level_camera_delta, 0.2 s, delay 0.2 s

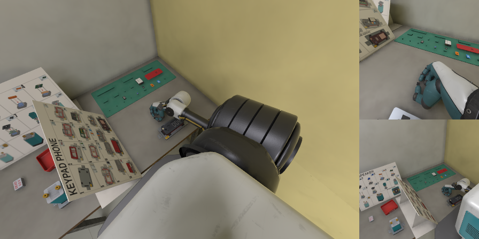R -140 686 401, -34 87 -34, -66 3 75, 5, tips 17 32 106, 18 62 108, 6 43 74, -10 40 66, -21 39 60. Base. Head -50 60. Camera 684, 0 87 50, 100 0 0

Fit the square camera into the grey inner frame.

R500500500492496508500t500500500i500500500m500500500r500500499l500501499 B500500500 E500500
